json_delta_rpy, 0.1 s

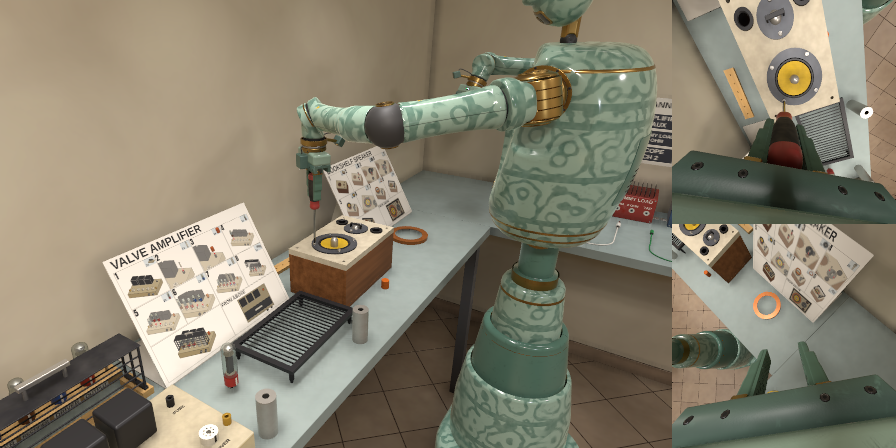R 405 -390 394, 24 38 -89, 83 -55 -1, 40. L 534 332 297, 1 1 -100, -86 52 0, 29. Base. Camera -181 1318 735, 50 -77 -40, -84 -55 0

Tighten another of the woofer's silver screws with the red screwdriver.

{"left": {"position": {"x": 0.2, "y": 0.0, "z": -1.7}, "rotation": {"roll": 0.0, "pitch": 0.0, "yaw": -5.2}, "grip": 0.00}}
